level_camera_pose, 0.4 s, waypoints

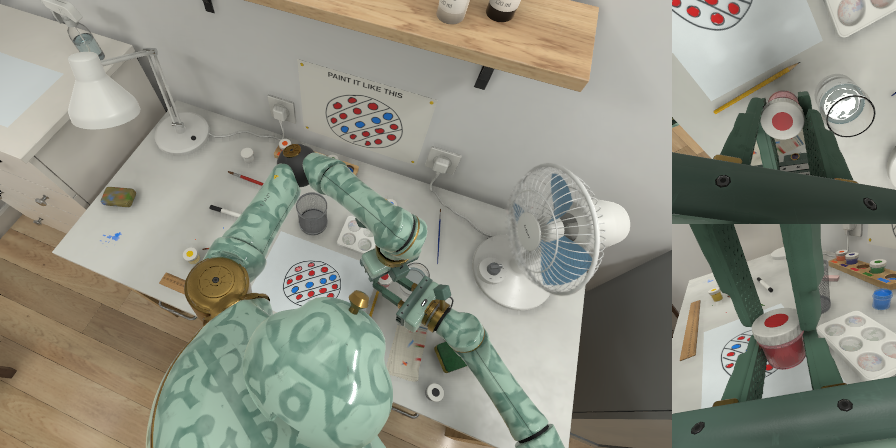R 117 820 279, -76 17 63, 64 -1 77, 31. L 114 788 283, -1 100 1, 89 0 45, 37. Base. Camera 1700, 1 89 46, 100 -1 0
R529705320424517563564499577031 L529697321499600501589500545037 B500500500

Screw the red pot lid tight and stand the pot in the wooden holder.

R529705320424517562563499578062 L528697320499600500590501544027
